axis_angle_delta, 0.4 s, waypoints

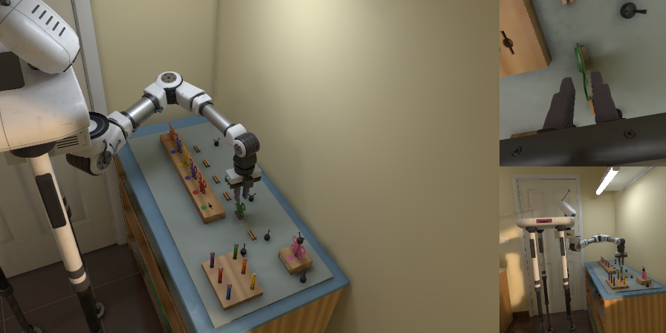R 676 -163 108, 0 0 -100, 100 0 0, 20. Base. Camera 155 -1020 1117, 40 64 -66, 88 -46 9

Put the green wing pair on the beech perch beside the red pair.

position: 0.1 0.1 -5.0
